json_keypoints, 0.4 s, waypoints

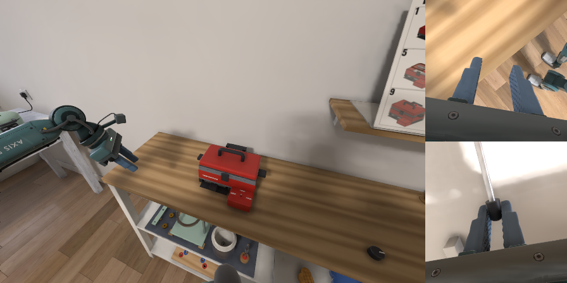R 521 -765 189, 96 -23 -15, 23 97 1, 14. L 485 296 157, 19 -45 -87, -92 -39 0, 36. Base. Head 4 36. Camera 117 6 522, 81 6 -58, 7 -100 0
{"right": {"points": [405.7, -738.0, 207.5, 517.2, -781.8, 189.3, 525.1, -748.4, 189.6]}, "left": {"points": [461.5, 350.3, 261.0, 458.9, 285.1, 156.5, 510.1, 306.8, 156.5]}, "base": [0.0, 0.0, 0.000], "head": [0.073, 0.621]}

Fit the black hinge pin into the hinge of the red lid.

{"right": {"points": [405.7, -738.0, 227.5, 519.0, -774.8, 209.7, 523.6, -755.0, 209.9]}, "left": {"points": [461.5, 350.2, 261.1, 458.9, 285.1, 156.6, 510.1, 306.8, 156.6]}, "base": [0.0, -0.3, 0.000], "head": [0.073, 0.624]}
